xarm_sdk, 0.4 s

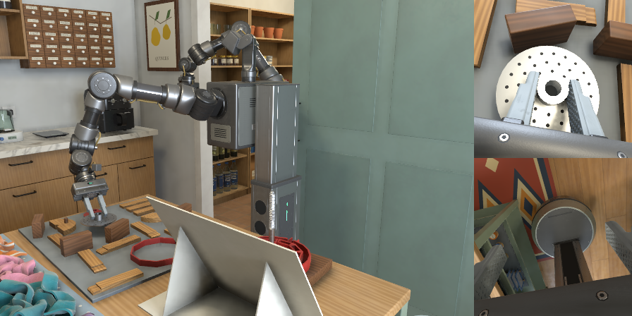R 456 -14 353, 0 0 -100, 0 -100 0, 110. L 75 714 75, -70 10 -71, 15 99 0, 32. Base. Camera -1149 1332 563, 67 -71 -22, -73 -69 0
right.set_servo_cartesian([455.6, -13.5, 353.0, -180.0, -0.1, 0.1])
right.set_gripper_position(850)
left.set_servo_cartesian([74.8, 714.2, 75.1, 179.9, -44.7, 171.6])
left.set_gripper_position(244)
base.move(0.0, 0.0, 0.0)

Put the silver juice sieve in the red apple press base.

right.set_servo_cartesian([455.6, -14.0, 353.0, -179.9, -0.1, 0.1])
left.set_servo_cartesian([74.1, 714.2, 157.1, 179.9, -45.0, 171.8])
left.set_gripper_position(2)
